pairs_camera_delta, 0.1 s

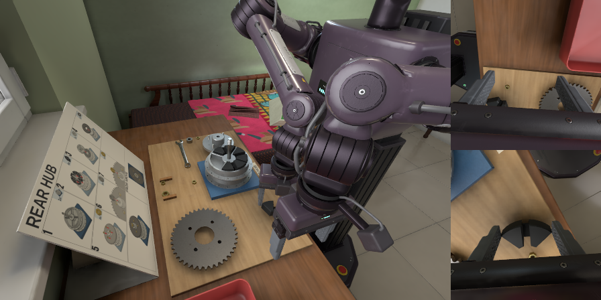R 141 147 638, -3 79 61, 99 10 -9, 74. L 134 167 414, -2 79 61, -94 20 -29, 89. Base. Camera 552, 2 -79 -61

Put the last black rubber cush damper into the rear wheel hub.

R: position x=+0 y=-24 z=-19 rotation rx=+0.0 ry=-0.4 rz=-0.4 grip=-10 | L: position x=+0 y=+0 z=+0 | base forward=+0 left=+0 turn_left=+0.0
